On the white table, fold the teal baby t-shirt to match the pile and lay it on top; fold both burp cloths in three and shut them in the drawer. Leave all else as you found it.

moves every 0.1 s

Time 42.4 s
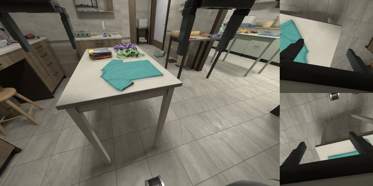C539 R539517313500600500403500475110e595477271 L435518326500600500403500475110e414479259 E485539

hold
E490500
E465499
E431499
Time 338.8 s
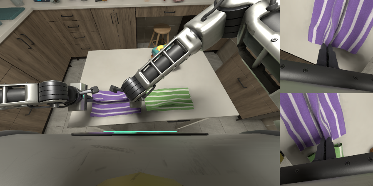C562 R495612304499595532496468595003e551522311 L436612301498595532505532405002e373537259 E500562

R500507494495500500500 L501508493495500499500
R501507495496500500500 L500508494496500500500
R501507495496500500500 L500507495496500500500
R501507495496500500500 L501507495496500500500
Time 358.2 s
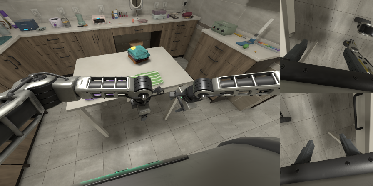C552 R550619321484596523475473593066e617532283 L500612309497599512525513404093e431552293 E488552

R494509520512498508494 L494498521506500502503
R495509519511498508500 L494499520506500502500
R494508518511499508496 L494499520506500502500
R494508517510499507500 L494498520506500501500
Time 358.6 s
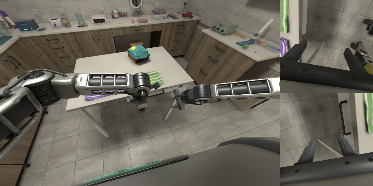C552 R547623330471587540477453585056e617535283 L497611319494597522525523406096e430549293 E488552

R494509517510498506495 L494498521507500501500
R494509517510497505500 L494499521506500502500
R494509515509497505496e499518496 L495499520506500502500
R494507512507498505500e501526488 L496498516505500501500
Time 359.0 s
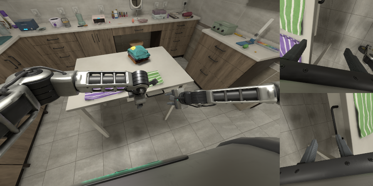C552 R544627337462578550478440577047e616541283 L495611328492595531524532409096e430548294 E488552

R496506508505498503500e503525484 L496498512504500501500
R497504508505498503500e502524483 L496499511504500501500
R497505509506499503496e500526482 L497499512504500501503
R496507511507499504500e497530481 L496499515504500501500
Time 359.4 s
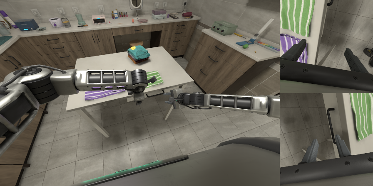C552 R543629341458572555479434572043e617552276 L494610332490593536524537410099e430547294 E488552

R496508513508498505495e495532480 L495499517505500501500
R495508513508498505500e492532481 L494499519506500502500
R495508513509498505496e490529484 L494498520506500502500
R494509513509498505500e488527487 L495497520506500501500
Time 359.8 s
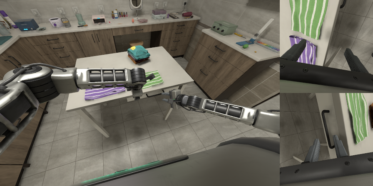C552 R540634347450560563483422561034e613566268 L491609342488589545523546414099e431546294 E488552

R494509512509498505500e487523490 L495498519506500501500
R497505508e492513495 L496499512
R499501502502500501500
hold
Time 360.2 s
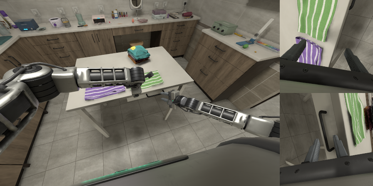C552 R539635350447554566485418555034e610572265 L490609346487587548522550416099e431545294 E488552

hold
R498505504500499501500
R496510508502497502497
R495511509503496503500
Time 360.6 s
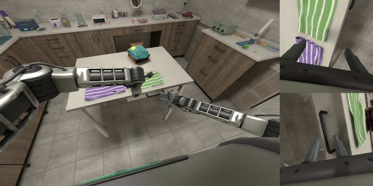C552 R538638352444551565485416553034e608573267 L490609346487587548522550416099e431545294 E488552

R494510508502497503500
R494509508502497502500
R494508508502497502500
R494507508e492501513
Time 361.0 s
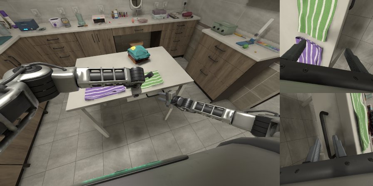C552 R535642356439547564486414550031e604575272 L490609346487587548522550416099e431545294 E488552

R494507508
R493507509
R491507508
R492505508500500500497
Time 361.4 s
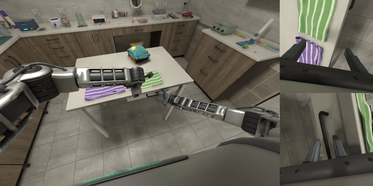C552 R532645359439547564486414550031e600576277 L490609346487587548522550416099e431545294 E488552

R493504506
R495503505
R496502503
R498501502e498498505
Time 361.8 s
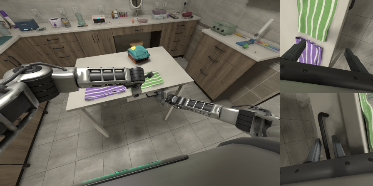C552 R530646361439547564486414550028e598578279 L490609346487587548522550416099e431545294 E488552

hold
hold
hold
R501500500500500500491
hold
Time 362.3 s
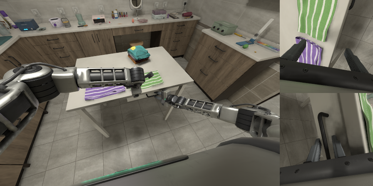C552 R530646361439547564486414550024e597577280 L490609346487587548522550416099e431545294 E488552

R500500500
hold
R500500500500500500491
R500500500
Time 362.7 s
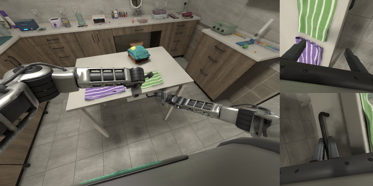C552 R530647361439547564486414550011e597577280 L490609346487587548522550416099e431545294 E488552

hold
R500499501500500500490
hold
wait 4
R500498500
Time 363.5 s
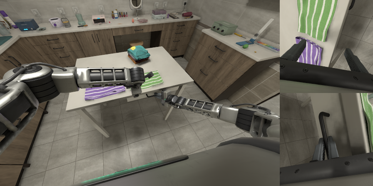C552 R530647361440548564486415550010e597577280 L490609346487587548522550416099e431545294 E488552

R500498498
R501498496
R502498493
R503498490
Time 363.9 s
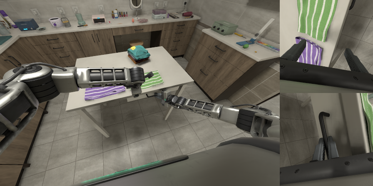C552 R530647360440548564485415550010e598577279 L490609346487587548522550416099e431545294 E488552

R503498488
R503498487
R504498487
R504498485
